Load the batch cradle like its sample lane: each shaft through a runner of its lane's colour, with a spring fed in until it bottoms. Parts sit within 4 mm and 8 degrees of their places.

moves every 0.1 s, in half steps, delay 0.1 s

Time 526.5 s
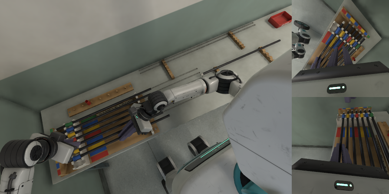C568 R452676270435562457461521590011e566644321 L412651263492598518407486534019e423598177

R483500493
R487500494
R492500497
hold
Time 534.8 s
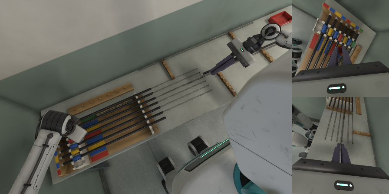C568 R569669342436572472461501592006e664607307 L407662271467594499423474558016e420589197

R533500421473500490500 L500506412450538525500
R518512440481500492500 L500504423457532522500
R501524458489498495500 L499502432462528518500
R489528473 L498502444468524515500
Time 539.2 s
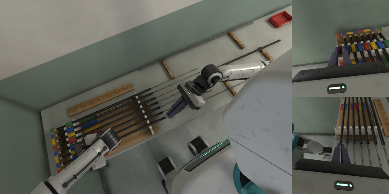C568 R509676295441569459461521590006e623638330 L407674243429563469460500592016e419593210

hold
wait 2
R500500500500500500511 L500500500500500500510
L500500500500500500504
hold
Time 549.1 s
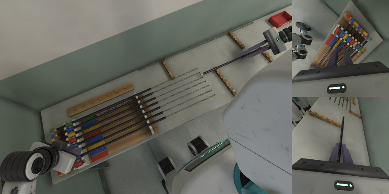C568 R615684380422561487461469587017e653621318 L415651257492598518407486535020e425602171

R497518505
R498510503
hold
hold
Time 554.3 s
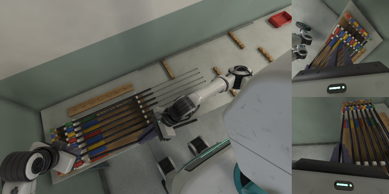C568 R476673267435567464470521593011e584646328 L415651257492598518407486535020e425601171

R494500498
R488502497
R486502496
R486502496
R486502496
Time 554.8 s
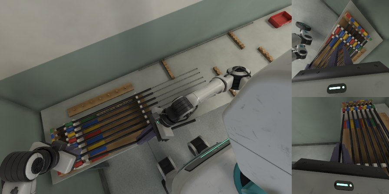C568 R474673266435567464470521593011e581646327 L415651257492598518407486535020e425601171

R484500495
R483500496
R484500499
R486502503500498500500
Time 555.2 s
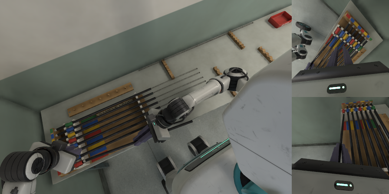C568 R470673265435567464469521593011e577646326 L415651257492598518407486535020e425601171

R487506508501496503500
R487508516498492506500
R488510518496490507500
R487506513497494505500
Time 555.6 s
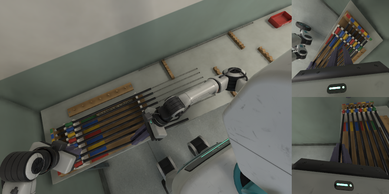C568 R467674267435564459464521591011e578645326 L415651257492598518407486535020e425601171

R485508505501496503500
R480502494
R476498489
R470496487
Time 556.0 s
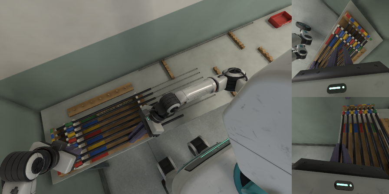C568 R463675268435563457461521590011e575646325 L415651257492598518407486535020e425601171

R467496485
R463500483
R463504483
R464506486
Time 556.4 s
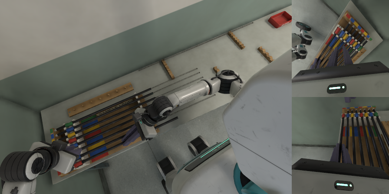C568 R456675264435563457461521590011e567645321 L415651257492598518407486535020e425601171

R467508488
R474506488
R479502491
R481500492
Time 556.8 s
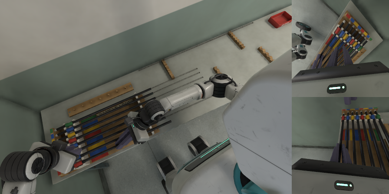C568 R449677261435563457461520590011e561645318 L415651257492598518407486535020e425601171

R484500495
R492500497
hold
R498500499
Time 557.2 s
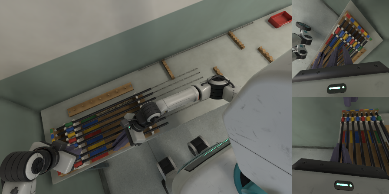C568 R447677260435563457461520590011e559644317 L415651257492598518407486535020e425601171

hold
hold
R498500499498500499510
R498500499498500499506
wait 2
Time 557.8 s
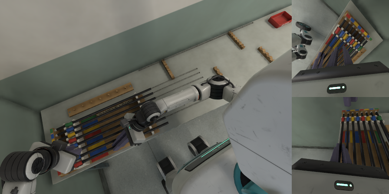C568 R447677260436563457461521590012e559644317 L415651257492598518407486535020e425601171

hold
hold
R502490504
R505472511
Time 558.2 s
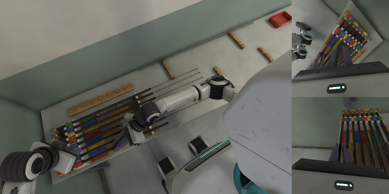C568 R446676260435563457461521590017e559644317 L415651257492598518407486535020e425601171

R515458524502500501500
R530454541506500502500
R547466564509500504500
R562486584514500504500
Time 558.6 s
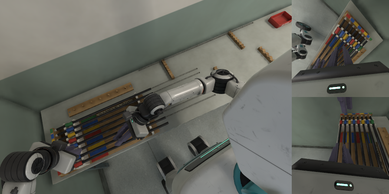C568 R453667270434564460461517591017e566640324 L415651257492598518407486535020e425601171

R573498596516500505500
R574502599516500505500
R574504599517500504500
R574502599518500505500
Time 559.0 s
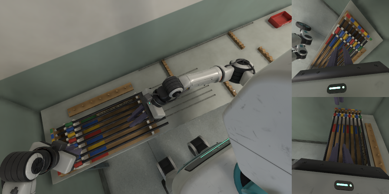C568 R469667291431566469461503592017e587638333 L415651257492598518407486535020e425601171

R576502600518498505500
R576504600517498504500
R573502600517500504500
R574502599516500505500
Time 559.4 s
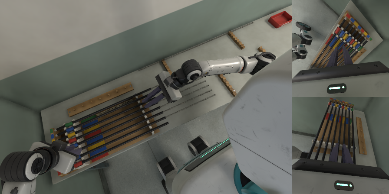C568 R486667314429566477461489591017e608634335 L415651257492598518407486535020e425601171

R574502599517500507500e588476493
R573502600518502505500
R573500600517502504500
R574502599517500504500
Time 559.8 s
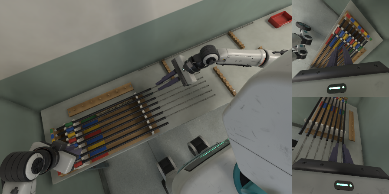C568 R503667336426566487462476589017e627630332 L415651257492598518407486535020e425602171

R574502599518500505500
R574502599518500505500
R574500599517500507500
R574500599517500507500
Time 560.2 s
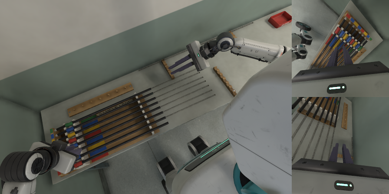C568 R520667358423563495464462585017e639627327 L415651257492598518407486535020e425602171

R576502600518500505500
R576502600518500505500
R571500597517500504500
R567500592517502504500
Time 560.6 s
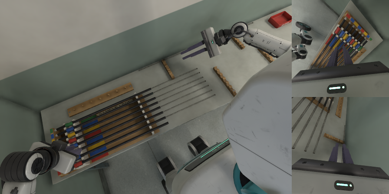C568 R536667380420560503466450580017e643627325 L415651257492598518407486535020e425602171

R553508576514502504500
R534524554511500502500
R511540531507500500500
R492550509
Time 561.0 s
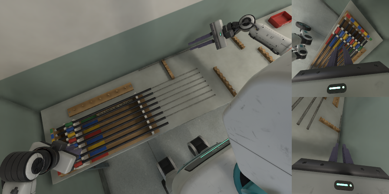C568 R544672393419558508467443575017e641629325 L415651257492598518407486535020e425602171

R483548496
R486536496
R492520497
hold
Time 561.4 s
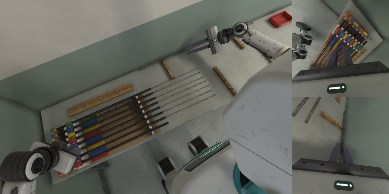C568 R542680392419558509467443575017e639633325 L415651257492598518407486535020e425602171

hold
hold
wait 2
R484508502502500501497
R471518507
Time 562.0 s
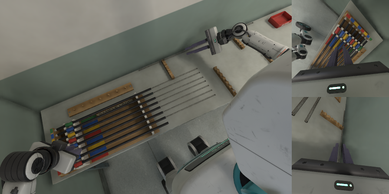C568 R540681393419558509467442575017e638634325 L415651257492598518407486535020e425602171

R470522506
R473518504
R479514503
R482512502
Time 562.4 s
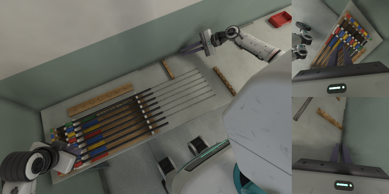C568 R534685394419558509467442575014e632636327 L415651257492598518407486535020e425602171

R490508501
hold
hold
R500500500500500500486
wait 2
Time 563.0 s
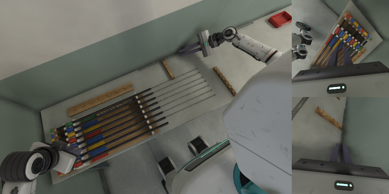C568 R533686394419558509467442575014e631637327 L415651257492598518407486535020e425602171

hold
hold
hold
R502496501
R511482505e508484503
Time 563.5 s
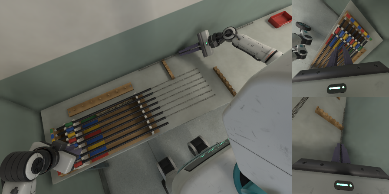C568 R533686394419558509467442575006e631637327 L415651257492598518407486535020e425602171

R521464511
R531446515
R538438515
R544442498494500498500
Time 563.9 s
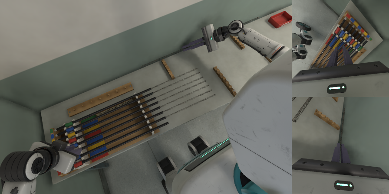C568 R540675397419558509467442575006e635631328 L415651257492598518407486535020e425601171

R546456470486500496500
R547476433479500491500
R549496400473498487500
R551504385468498486500
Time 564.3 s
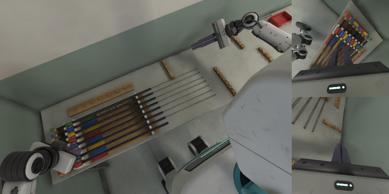C568 R550669383423564501465456583006e647624322 L415651257492598518407486535020e425601171

R553504382467498485500
R555502380467498485500
R553502379466498487500
R553502379466498487500
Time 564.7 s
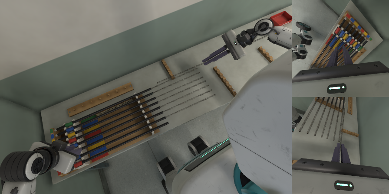C568 R562669357430570484461482590006e660613313 L415651257492598518407486535020e425601171

R553502382467500485500
R551500385468500486500
R548498390470498487500
R543500406473498490500
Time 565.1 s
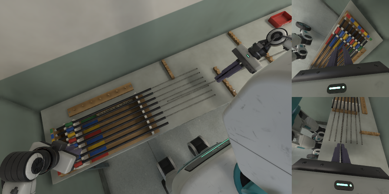C568 R573669332437571468461507592006e667601303 L415651257492598518407486535020e425601171

R533502424478498490500
R516514443486498493500
R499526461491500496500
R488530475
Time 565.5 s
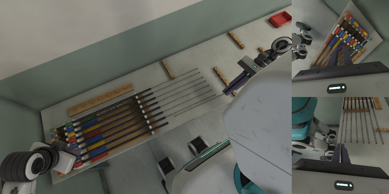C568 R577672318441570459461520590006e668596299 L415651257492598518407486535020e425601171

R482526483
R481514490
R484504495
R491500499
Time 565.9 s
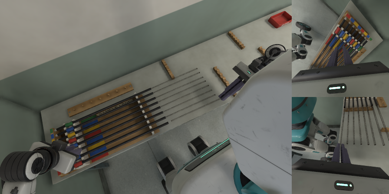C568 R573676316441570459462521590006e668599301 L415651257492598518407486535020e425601171

hold
hold
R500500500
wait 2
R498500496
R497500493
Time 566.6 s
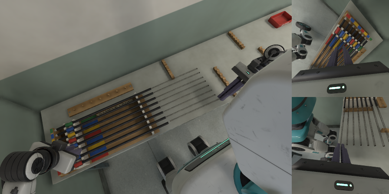C568 R573676315441569459461521590006e668599301 L415651257492598518407486535020e425601171

R494502494
R493502496
R492500497
R491500496
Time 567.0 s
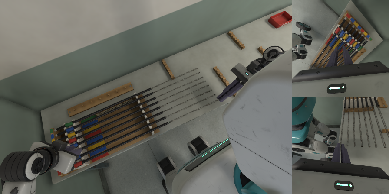C568 R571676314441570459462521590006e667599302 L415651257492598518407486535020e425601171

R491500496
R493500496
R495500497
R495500497
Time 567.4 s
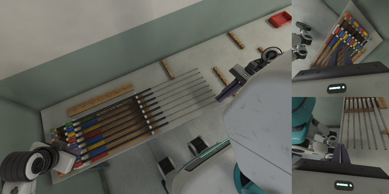C568 R570676313441569459462521590006e667600302 L415651257492598518407486535020e425601171

hold
hold
hold
R480500494
R459500485500498500500
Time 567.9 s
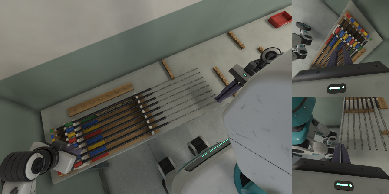C568 R569676313441570459462521590006e667602303 L415651257492598518407486535020e425601171

R440500478
R426500471
R412498463
R405498459e448570550
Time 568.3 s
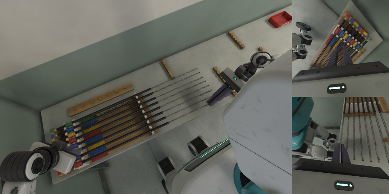C568 R554676307442570458461521590006e661614311 L415651257492598518407486535020e425601171

R401500457e436568554
R401498457
R401498457
R403500458
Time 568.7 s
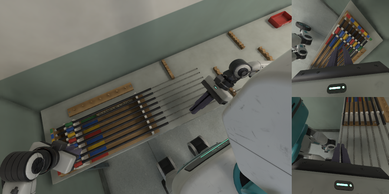C568 R532676298442570458460520590006e644630323 L415651257492598518407486535020e425602171

R414500463
R430500468
R449500479
R470500487
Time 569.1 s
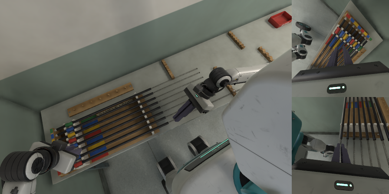C568 R514676290442570458461521590006e627639328 L415651257492598518407486535020e425602171

R487500494
hold
hold
hold
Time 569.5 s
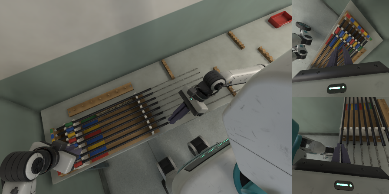C568 R512676289441569458461520590006e625639329 L415651257492598518407486535020e425602171

hold
R500500500500500500511
hold
hold
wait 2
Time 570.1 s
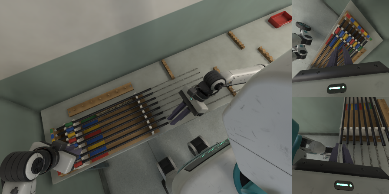C568 R512676289441569458461520590017e625639329 L415651257492598518407486535020e425602171

hold
R511500505
R529500514
R554500523
R578500534
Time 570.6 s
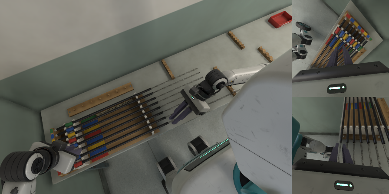C568 R516676291441569459461520590017e632636327 L415651257492598518407486535020e425602171

R592502539
R595502541
R596502544
R596502544
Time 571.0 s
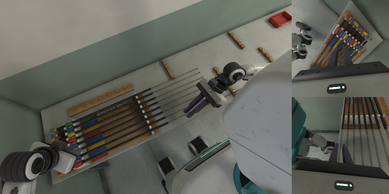C568 R537676300441569459461520590017e653623317 L415651257492598518407486535020e425602171

R597502542
R595502541
R587502538
R576500533
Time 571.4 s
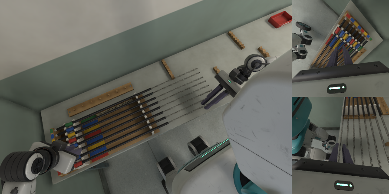C568 R558677309441569459461520590017e665607307 L415651257492598518407486535020e425602171

R560500525
R540502516
R521502509
hold
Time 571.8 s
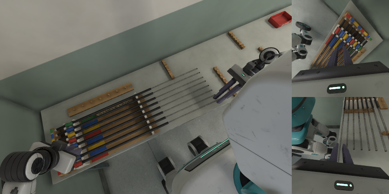C568 R569677314441569459461520590017e667601303 L415651257492598518407486535020e425602171

hold
hold
R500500500500500500483
hold
hold
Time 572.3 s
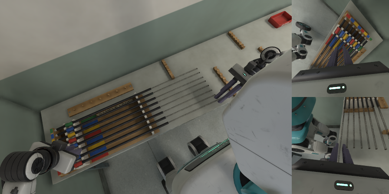C568 R570677314441569458461521590017e667601303 L415651257492598518407486535020e425602171

hold
hold
hold
R489500495
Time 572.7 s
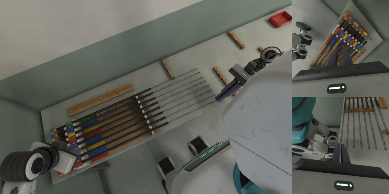C568 R570677314441569458461521590006e667601303 L415651257492598518407486535020e425602171

R472500489
R448500478
R424500467500500500500
R409498460500500500500
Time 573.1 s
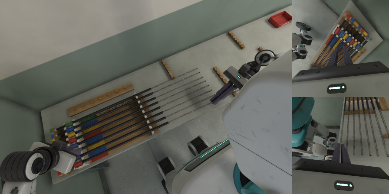C568 R559677309442570458461521590006e664609308 L415651257492598518407486535020e425602171

R405498459e455568547
R405498459e444566549
R405498459
R405500459
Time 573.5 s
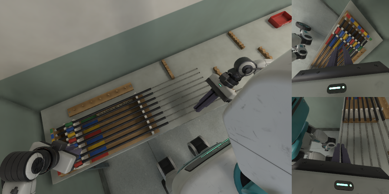C568 R538677300442570458461521590006e651625319 L415651257492598518407486535020e425601171

R407500460
R414498463
R428498467
R444500475
